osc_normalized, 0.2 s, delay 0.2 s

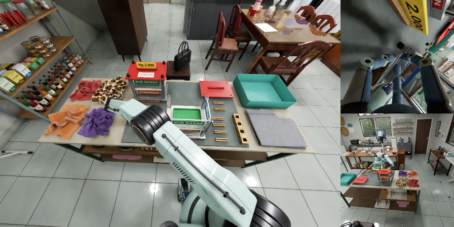R 438 356 854, 17 -71 -68, 9 -67 73, 21, tips 0 -18 146, 16 9 146, -16 9 146. Base. Camera 43 213 1507, 55 3 -84, 5 -100 0

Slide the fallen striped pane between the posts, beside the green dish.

[0.003, -0.013, -0.011, 0.000, 0.000, 0.000, 0.69, 0.000, 0.000, 0.000, 0.000, 0.000, 0.000, 0.000, 0.000, 0.000, 0.000, 0.000, 0.000]
